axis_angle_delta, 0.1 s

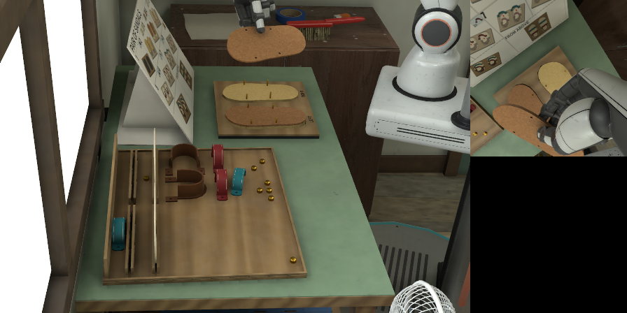R 497 126 234, -50 66 -57, 35 -45 -82, 0, tips 21 55 176, 34 77 178, 9 77 178, -14 61 79, -31 59 72. Base. Camera 86 1765 923, 23 -81 -54, -96 -29 4

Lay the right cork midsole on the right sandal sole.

position: 1.2 -5.6 -3.0; rotation: 0.42 0.44 -0.79 11.0; gripper: 0.0; thumb: 0.1 0.9 -0.3; index: -0.1 -0.4 -0.2; middle: 0.0 -0.4 -0.2; ring: 0.0 0.0 0.0; little: 0.1 0.0 0.0
base: 0.0 0.0 0.0
